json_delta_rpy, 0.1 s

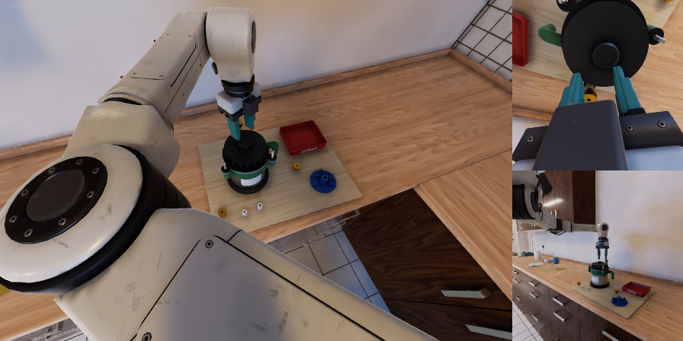R 871 124 217, -1 -1 -100, -53 85 0, 42. Base. Head -14 59. Camera 508 178 600, 50 -13 -86, -25 -97 0

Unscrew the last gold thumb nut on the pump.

{"arm": {"position": {"x": 13.6, "y": 1.1, "z": -0.8}, "rotation": {"roll": 0.1, "pitch": 0.0, "yaw": -5.6}}}
